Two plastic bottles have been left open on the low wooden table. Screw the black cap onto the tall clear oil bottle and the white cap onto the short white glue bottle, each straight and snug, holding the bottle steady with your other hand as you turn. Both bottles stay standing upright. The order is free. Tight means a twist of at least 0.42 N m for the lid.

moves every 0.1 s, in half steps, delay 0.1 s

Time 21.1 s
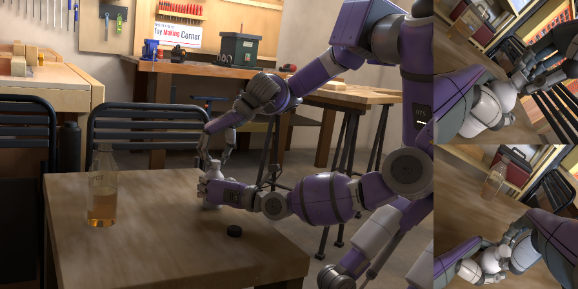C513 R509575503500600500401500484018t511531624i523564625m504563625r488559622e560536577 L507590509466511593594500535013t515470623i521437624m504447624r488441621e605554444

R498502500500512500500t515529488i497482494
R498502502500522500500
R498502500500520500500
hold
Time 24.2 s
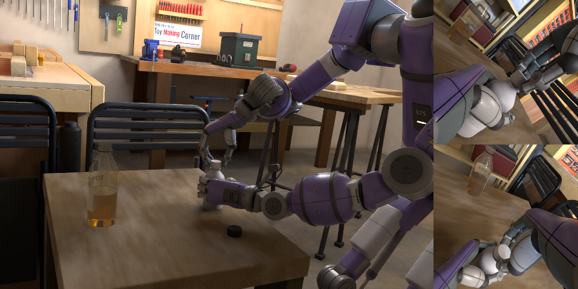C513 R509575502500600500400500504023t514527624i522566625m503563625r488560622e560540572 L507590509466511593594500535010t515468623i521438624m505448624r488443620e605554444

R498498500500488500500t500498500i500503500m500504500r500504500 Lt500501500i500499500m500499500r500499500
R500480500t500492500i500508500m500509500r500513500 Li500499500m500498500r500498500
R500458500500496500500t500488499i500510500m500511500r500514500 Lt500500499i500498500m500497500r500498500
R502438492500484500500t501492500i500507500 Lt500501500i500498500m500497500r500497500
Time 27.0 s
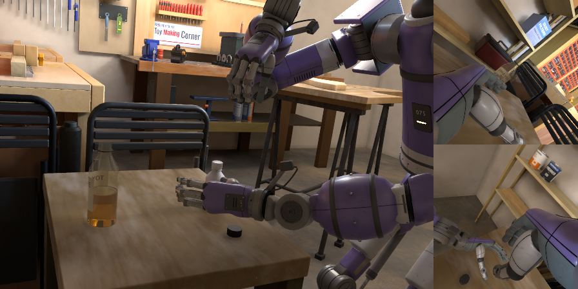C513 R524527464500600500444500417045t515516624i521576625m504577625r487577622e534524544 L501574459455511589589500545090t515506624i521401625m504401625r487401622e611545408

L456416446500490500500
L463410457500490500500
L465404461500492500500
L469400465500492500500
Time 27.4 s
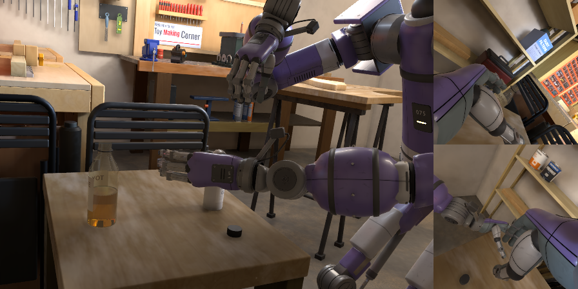C513 R524527464500600500444500417045t515516624i521576625m504577625r487577622e534524544 L493558449450511586587500550090t515506624i521401625m504401625r487401622e607538401

L471398467500490502500
L475398469500490502500
L475400471500492500500
L479420475500494500500
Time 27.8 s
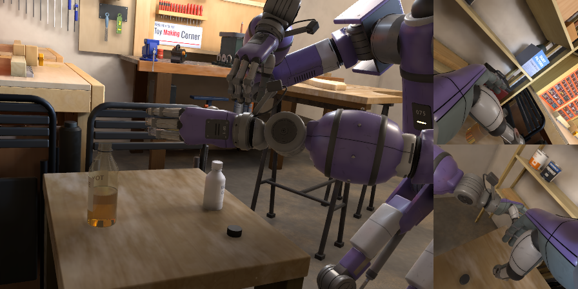C513 R524527464500600500444500417045t515516624i521576625m504577625r487577622e534524544 L486534441444511582583500556090t515506624i521401625m504401625r487401622e605531396

L487444484500496500500
L492470492
L498488498
L500500500
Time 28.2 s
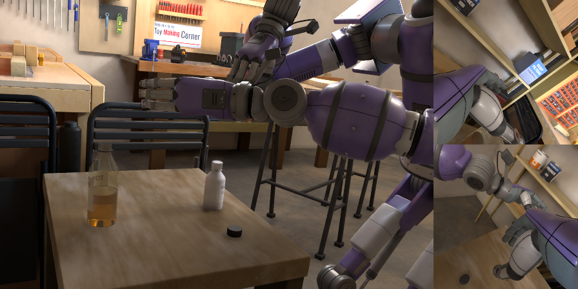C513 R524527464500600500444500417045t515516624i521576625m504577625r487577622e534524544 L483524438442511581581500558090t515506624i521401625m504401625r487401622e602525394

hold
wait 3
L500500502
hold
hold
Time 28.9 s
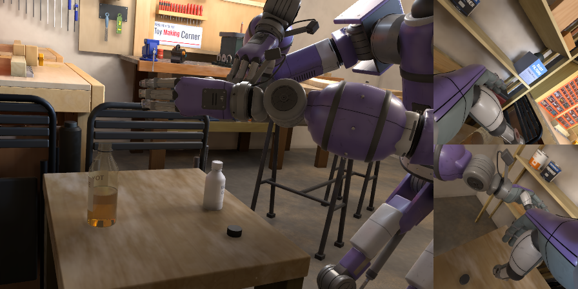C513 R524527464500600500444500417045t515516624i521576625m504577625r487577622e534524544 L483524438442511581581500558090t515506624i521401625m504401625r487401622e602525394

hold
R500504500 L500504500
R500512500500500498500e498510500 L500512500e502518504
R500522500e498522498 L500524500e502536506
R500532500e496536496 L500534500e502550506
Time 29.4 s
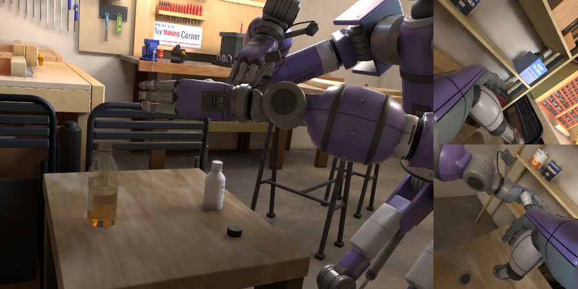C513 R524529464500600500444500417045t515516624i521576625m504577625r487577622e534525544 L483526439442511581581500558090t515506624i521401625m504401625r487401622e602527394

R500538500e496544496 L500540500e502556506
R500548500e498550498 L500550500e502562508
R500556500e502554500 L500556500e502564510
R498554500e502552500 L500554500e502560510
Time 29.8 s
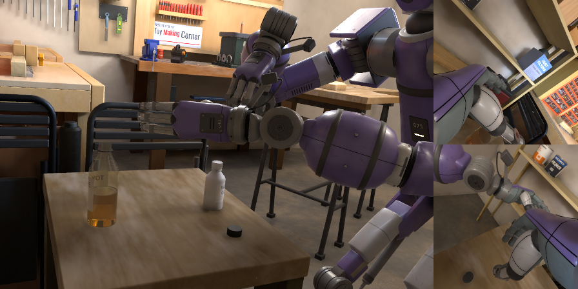C513 R524537464501600500444500417045t515516624i521576625m504577625r487577622e534534543 L483534439442511581581500558090t515506624i521401625m504401625r487401622e602538395

R498544500e498544498 L500544500e500554506
R500538500e496540496 L498536500e500550504
R502542500e496544496 L500540500e500554506
R500544500e496546496 L500544500e500556506
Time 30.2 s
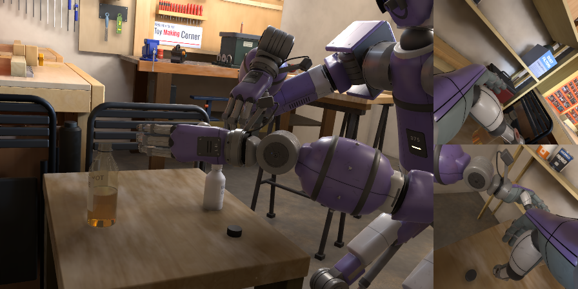C513 R524548464501600500444500417045t515516624i521576625m504577625r487577622e534544543 L483545439442511581581500558090t515506624i521401625m504401625r487401622e603550397

R498546500e496546496 L500546498e500556506
R498540500e494544496 L498542500e500554506
R500542500e494544494 L500542500e500556506
R500544500e494548494 L500544500e500558508
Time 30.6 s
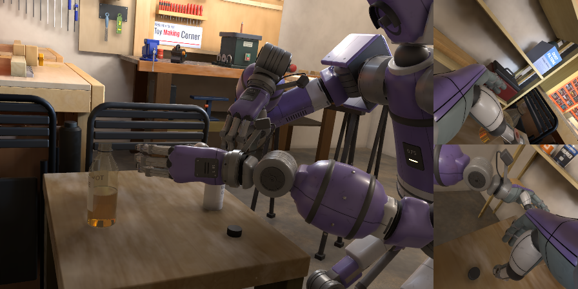C513 R524557464500600500444500417045t515516624i521576625m504577625r487577622e533554543 L483555439442511581581500558090t515506624i521401625m504401625r487401622e603562398

R500544500e494546496 L500542500e500556508
R500544500e494546496 L500544500e498558508
R500544500e492546494 L500544500e498558506
R500542498e492546494 L498542500e498558508
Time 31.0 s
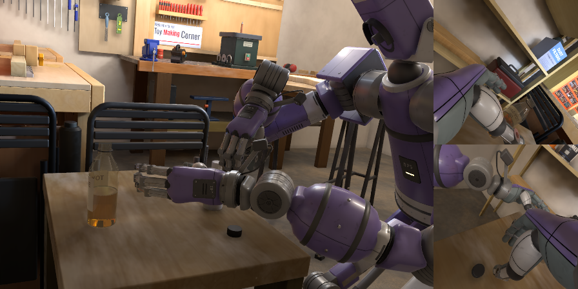C513 R524567464501600500444500417045t515516624i521576625m504577625r487577622e532564542 L483564438442511581581500558090t515506624i521401625m504401625r487401622e602574400

R500544500e492548494 L500544500e498560510
R500540500e490544494 L500538500e498560510
R500540500e488546492 L500538500500498500500e498560510
R500540500e488546490 L500540500e496564512
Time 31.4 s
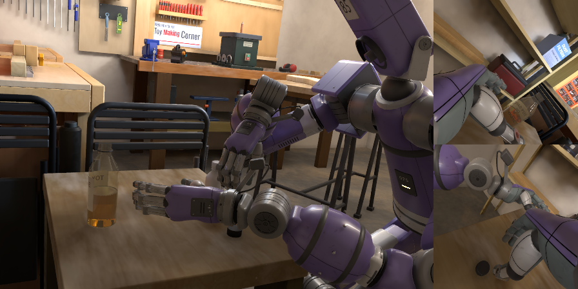C513 R524576464500600500444500417045t515516624i521576625m504577625r487577622e531574541 L483573438442511581581500558090t515506624i521401625m504401625r487401622e602587401

R500532500e484542487 L500532500e494562514
R500524500e482536485 L500522500e492556514
R502512500e488522490 L500510500e494538514
Le498516512
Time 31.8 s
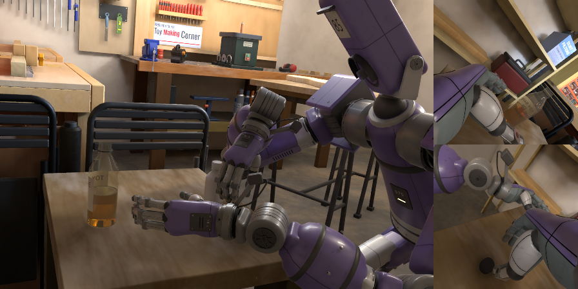C513 R524582464501600500444500417045t515516624i521576625m504577625r487577622e528583539 L483579438442511581581499559090t515506624i521401625m504401625r487401622e601600404

L502500500
hold
hold
hold
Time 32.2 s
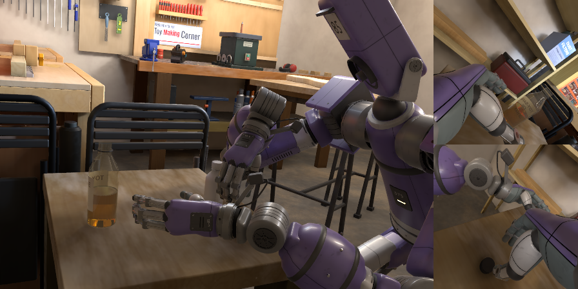C513 R524582464500600500444500417045t515516624i521576625m504577625r487577622e527584538 L483579438442511581581500559090t515506624i521401625m504401625r487401622e600602405

R500512500500508502500e500496512
R498522500500518502500e497490520 L500502500500500502500
R498532502500526500500e497490522
R498540500500530500500e499494516
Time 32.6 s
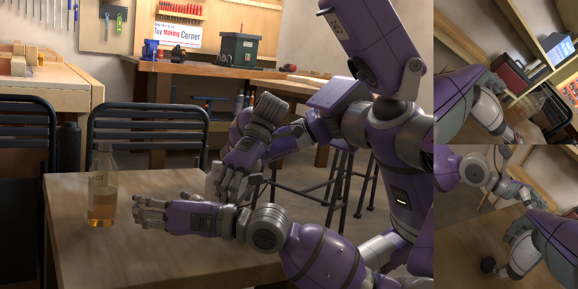C513 R524584464499600500439500421045t515516624i521576625m504577625r487577622e527583540 L483579438442510580581500559090t515506624i521401625m504401625r487401622e600602405

R498546500500532500500e502496514
R498552500500530500500e504500512
R500554502500520500500e510510514
R500554500500510500500t500503500i500498500m500498500r500496500 L496500502
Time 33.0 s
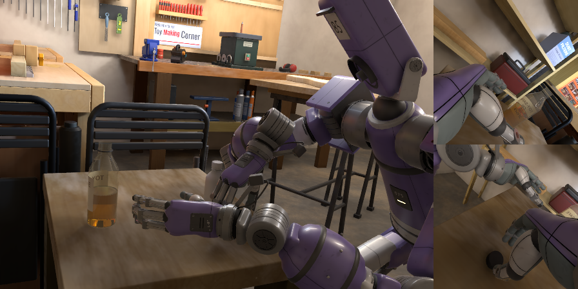C513 R523595464500600500421500438045t515516624i521576625m504577625r487577622e527582543 L483579438442510581581500559090t515506624i521401625m504401625r487401622e601602405

R500542500t500505500i500496500m500495500r500494500 L482500507
R500530500 L463502515
R500516500t500504500i500496500m500495500r500494500 L441500522
Rt500503500i500496500m500495500r500494500 L427500527
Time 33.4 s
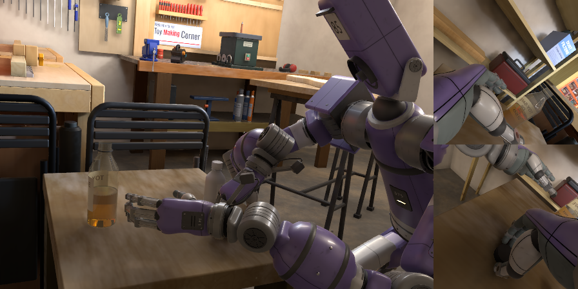C513 R523603464500600500420500440037t515520624i521573625m504572625r488572622e530585546 L478579441442510581581500559090t515506624i521401625m504401625r487401622e597601407

Rt500503500m500495500r500494500 L421502531
Rt500504500i500496500m500495500r500494500 L423502529
Ri500497500m500495500r500494500 L437502522
Rt500505500i500496500m500495500r500494500 L451502518
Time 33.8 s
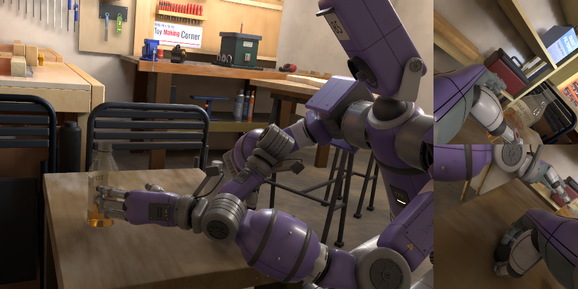C513 R523603464500600500420500440032t515521624i521569625m504567625r488565622e530586546 L464579446442510581581500558090t515506624i521401625m504401625r487401622e583594413

Rt500501500i500497500m499500500r500494499 L465504519
R500500500i500497501m500501500r500494499 L473504527
R500480500t500503499i500501500m500499499r500499500 L473506535
R498454500500498500500t500510498i500497499m500496499r500503500 L466506547t500497500i500503500m500503500r500502500e467472529
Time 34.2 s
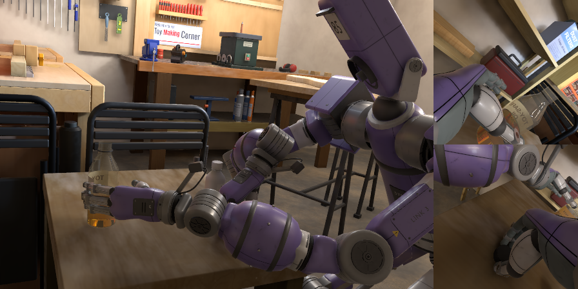C513 R523602464500600500420500440030t515521625i521566626m504566626r487557621e530586546 L455580452442510581581500558090t515506624i521401625m504401625r487401622e576588417

R488426504500494500500t501515497i500494498m500494499e466450491 L464506549500500500500t500495500i500505500m500505500r500504500e463460523
R476408507500492500500t501512498m500495499e454414506 L464506549i500505500m500505500r500504500e463454523
R466402513500492500500t501513498i500493498m500494498e455400516 L469506543t500496500i500505500m500505500r500504500e465454525
R459404515500492500500e467404523 L475506537t500496500i500505500m500505500r500504500
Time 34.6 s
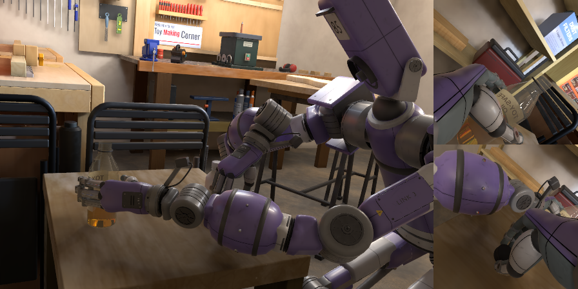C513 R520586465499600500423500437027t515524624i521566625m504566626r487560621e523575545 L447581462442510581581501558080t515501625i521406625m504406625r487404622e569581423

R455404514500490500500e477418519 L479506527500500498500t500496500i500505500m500505500r500505500
R451406516500490500500e486438510 L485504520t500496500i500505500m500505500r500505500
R447412514500490500500e490452502 L492500508t500496500i500505500m500505500r500505500
R440414512500492500500t500514497i500493498m501494498e490454496 Lt500496500i500505500m500505500r500505500
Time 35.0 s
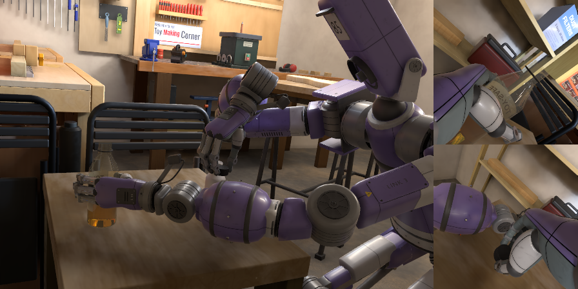C513 R510566468500600500427500432027t515524625i521566625m503565626r487560621e518558548 L444582468442510581581500558069t515496625i521412625m504412625r487410622e564574427

R432424508500492500500i500492498 Lt500496500i500505500m500505500r500505500
R422432503500492500500t501516496i499491498 Lt500496500i500505500m500505500r500505500
R412446497500490500500t501518495i499490497m500493497 Lt500496500i500505500m500505500r500505500
R404456493500490502500 Lt500496500i500505500m500505500r500505500
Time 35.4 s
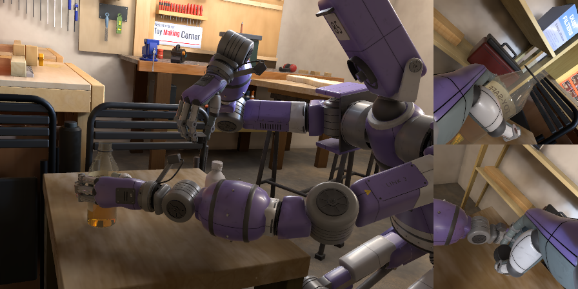C513 R495550470500600500432501427027t515524624i521565625m504565626r487560621e516549546 L443582468442510581581500558058t515492625i521418625m504418625r488416622e563573428

R400470487500492502500 Lt500496500i500505500m500505500r500505500
R399484482500492502500 Lt500496500i500505500m500505500r500505500
R395494478500492502500 Lt500496500i500505500m499505500r500505500
R397502478500492502500 Lt500496500i500501500m499505500r500505500
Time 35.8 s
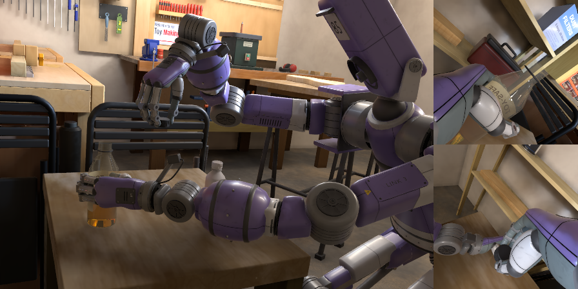C513 R474544467500600500437501422026t515524624i521565625m503565625r487560621e514543538 L443582467442510581581500558047t515487625i521424625m504425625r488423622e563573428

R395506478500492502500 Lt500495500i500499500m500505500r500505500
R401512479500492502500 Lt500501500m500505500r500505500
R421522481500492502500 Lt500501500m500505500r500505500
R446530488 Lm500505500r500505500
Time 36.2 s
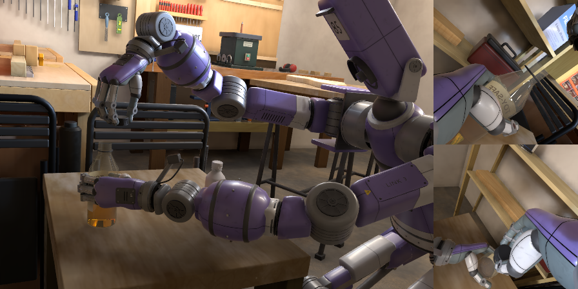C513 R453546462501600500442501418026t515524624i521565625m503565625r487560621e514536524 L443582467442510581581500558043t515485625i521424625m504431625r488429622e563573428

R470532495500498504500 Lm500505500r500502500
R490528498 Lm500505500r500500499
R498518500 Lm500505500r500499500
Lm500505500
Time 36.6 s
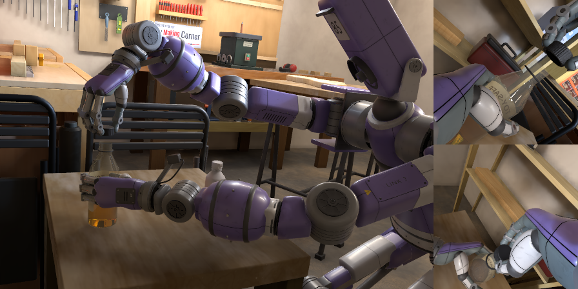C513 R448552461500600500444500417026t515524624i521565625m503565625r487560621e514535519 L443582468442510581581500558041t515486625i521424625m504437625r488430622e564573428

Lm500505500
R500502500 Lt500494500i500502500m500500499r500501500
Lt501486498i500506499m500501498r500502499
Lt501479496i500510498m500503498r500503499
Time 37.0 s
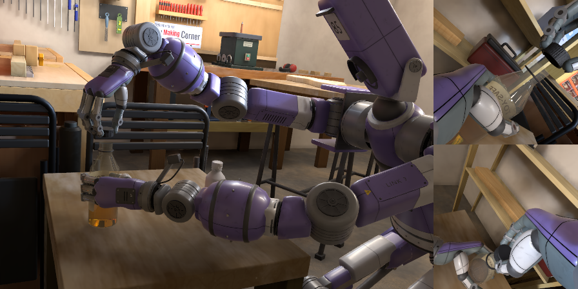C513 R448552461499600500444500417026t515524624i521565625m503565625r487560621e514536520 L443582468442510581581500558038t515485625i521425625m504439625r488430622e563573428

Lt501481496i500509498m501506498
Li499509499m501508498r500503499
Lt500487498r500504499
hold
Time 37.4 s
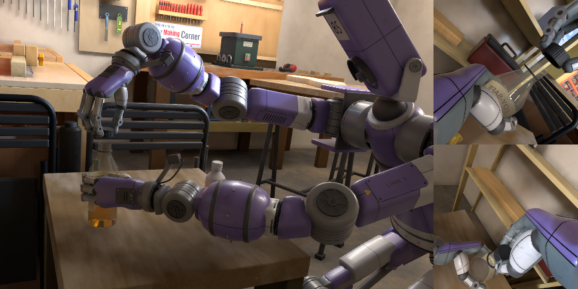C513 R448552461499600500444500417026t515524624i521565625m503565625r487560621e514536520 L443582468442510581581500558027t516478623i521430624m504441624r487432621e564573428

Li500507499
R500504498
R498510496
R498514496
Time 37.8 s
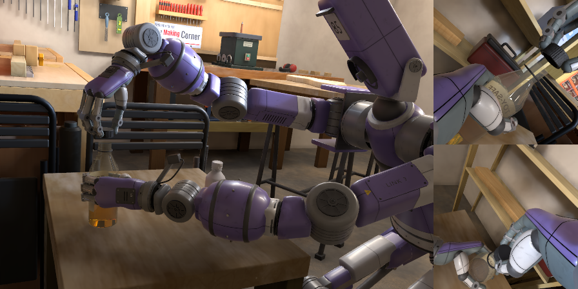C513 R448552461499600500444500417026t515524624i521565625m503565625r487560621e514536520 L443582468442510581581500558028t516478623i521430624m504441624r487433621e563573428

R500514498
R500512500
R500508500
R500506500
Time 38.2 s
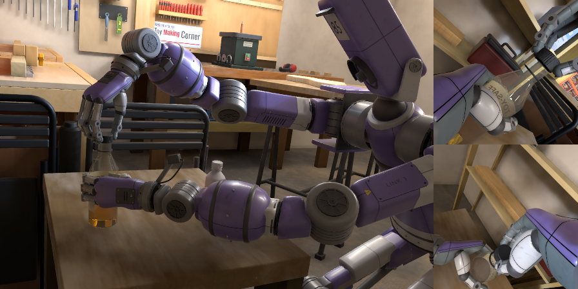C513 R448555461499600500444500417026t515524624i521565625m503565625r487560621e514538520 L443582467442510581581500558028t516479623i521430624m504441624r487433621e564573428

R500506500 Lt499486498i500506499
R500508500
R500508500
hold
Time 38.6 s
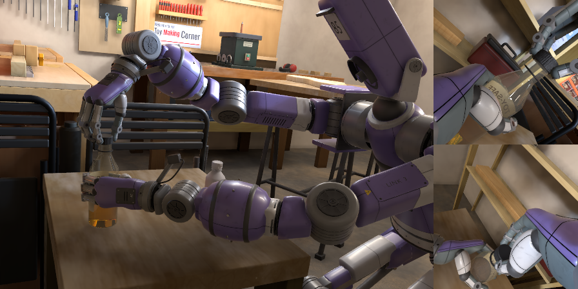C513 R448556461499600500444500417026t515524624i521565625m503565625r487560621e514539520 L444582467442510581581500558028t515479623i521431624m504441624r487433621e564573428

hold
hold
R498504502
R500504504
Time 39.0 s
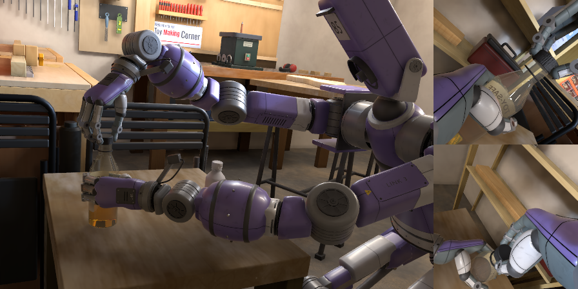C513 R448556461499600500444500417026t515524624i521565625m503565625r487560621e514539520 L444582467442510581581500558028t515479623i521431624m504441624r487433621e564573428

hold
R500506502
hold
R498508502
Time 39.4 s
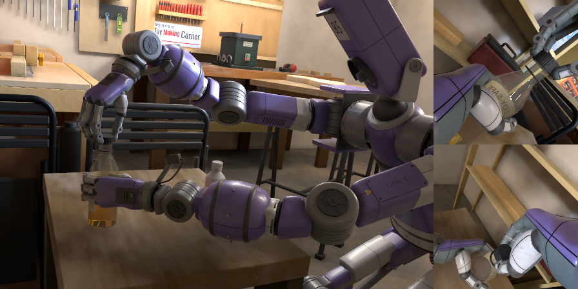C513 R448556461499600500444500417026t515524624i521566625m503565625r487560621e514539521 L444582467442510581581500558028t514479623i521431624m505441624r487433621e564573428

R498510500
Rm501492497
hold
hold
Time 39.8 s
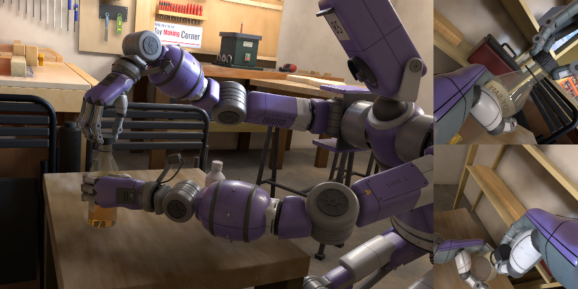C513 R448556461499600500444500417026t515524624i521566625m504565625r487560621e514539521 L444582467442510581581500558028t514479623i521431624m505441624r487433621e564573428

R498506502
R498504502
R500504504 Lt502485498i499505500
hold
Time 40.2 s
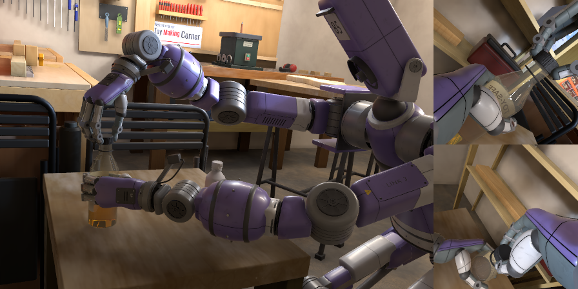C513 R448556461499600500444500417026t515524624i521565625m504565625r487560621e514539521 L444582467442510581581500558028t514479623i521431624m505441624r487433621e563573428

R500506504
hold
R500502500
hold
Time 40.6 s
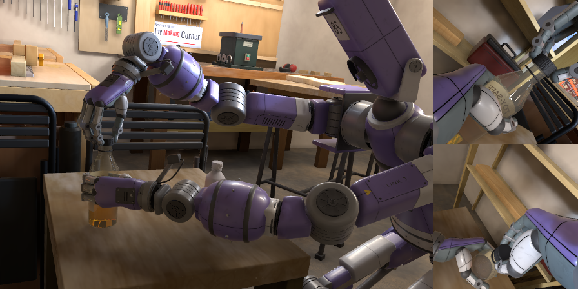C513 R448557462499600500444500417026t515524624i521565625m504565625r487560621e514540522 L443582468442511581581500558029t515479623i521430625m505441624r487433621e563573428

hold
R500502500
hold
hold
